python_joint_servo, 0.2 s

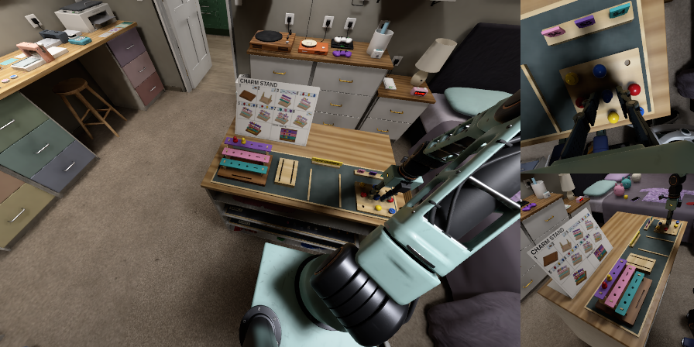R joints 38 46 6 103 -8 31 -26, 442 -270 46, 0 0 -100, 0 -100 0, 40. Torso joints 406. Base. Camera -11 152 730, 54 13 -83, 23 -97 0
arm.servo_j([0.662, 0.802, 0.107, 1.798, -0.146, 0.548, -0.461])
arm.gripper.move(0.040)
torso.move(0.406)
base.move(0.000, 0.000, 0.000)

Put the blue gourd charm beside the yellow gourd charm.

arm.servo_j([0.661, 0.801, 0.107, 1.796, -0.145, 0.552, -0.460])
arm.gripper.move(0.000)
